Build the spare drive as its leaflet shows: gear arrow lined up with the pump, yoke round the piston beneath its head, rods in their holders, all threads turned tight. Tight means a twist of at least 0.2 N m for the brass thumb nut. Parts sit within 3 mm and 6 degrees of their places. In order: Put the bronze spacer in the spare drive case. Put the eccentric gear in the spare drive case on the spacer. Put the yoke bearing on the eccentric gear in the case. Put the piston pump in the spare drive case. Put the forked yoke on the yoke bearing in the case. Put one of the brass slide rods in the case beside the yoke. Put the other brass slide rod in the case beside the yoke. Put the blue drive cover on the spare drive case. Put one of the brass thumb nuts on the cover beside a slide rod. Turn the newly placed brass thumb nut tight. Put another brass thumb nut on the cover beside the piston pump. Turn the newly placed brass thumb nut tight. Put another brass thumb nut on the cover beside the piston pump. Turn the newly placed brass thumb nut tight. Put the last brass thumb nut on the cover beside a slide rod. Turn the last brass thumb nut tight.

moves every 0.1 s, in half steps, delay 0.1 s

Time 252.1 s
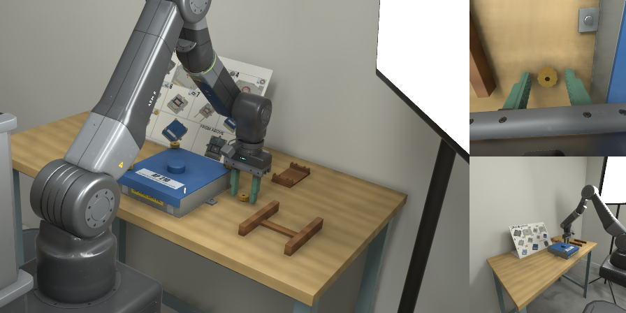C524 R520674586500600500416500555047e475545545

R498500499498500499460
R498500499498500499460
R498498499500500500460
hold
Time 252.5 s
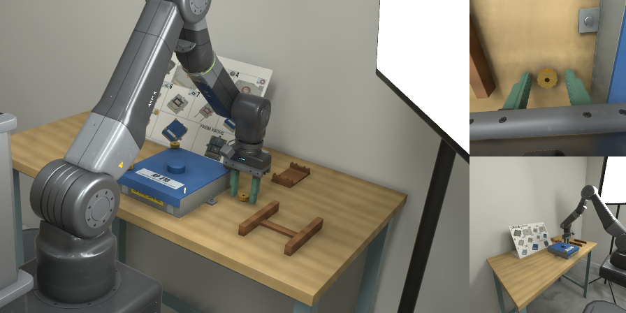C524 R520674586500600499416501555047e475545546

hold
R500500500500500500470
hold
hold
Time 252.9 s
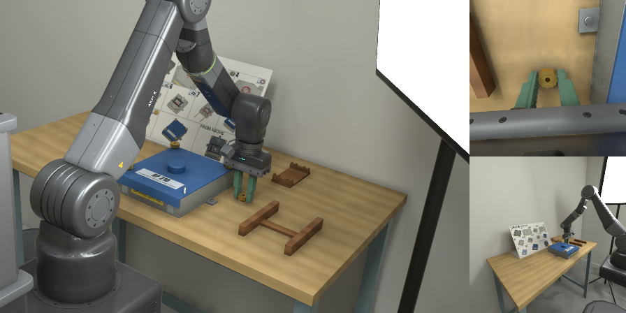C524 R520674586500600500416500555026e475545546

hold
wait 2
R497480495503492500500
R492462491503482500500
R483458483500458500500
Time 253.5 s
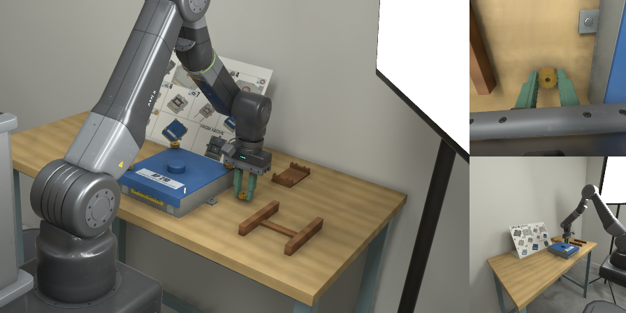C524 R519670585500600501413500549026e473542543

R475466477500432500500
R471476473500420500500
R470480470500416500500
R467484470498414499500
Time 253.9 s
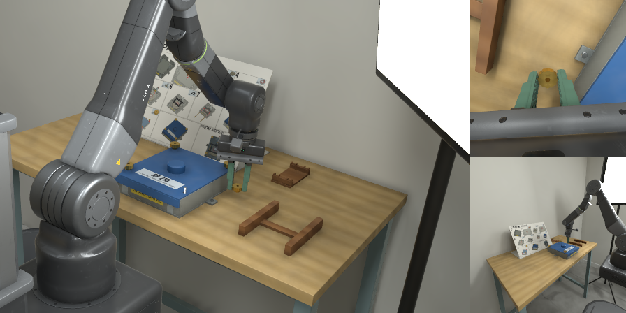C524 R514665580500600501400500494026e469537536

R466484472500414500500
R466484472500414500500
R466484472500414500500
R465482476500414500500
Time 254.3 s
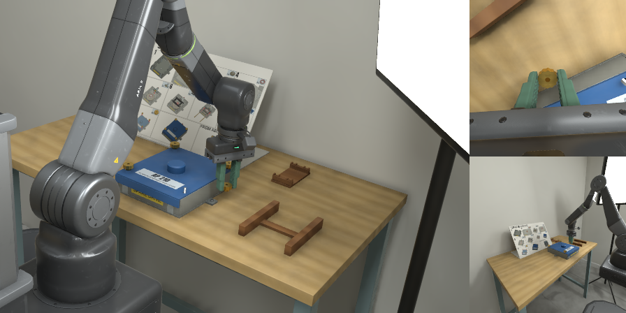C524 R506661573500600501425500434026e463532531

R464482478500414500500
R464484478500414500500
R463484479501416498500
R462484484501416498500
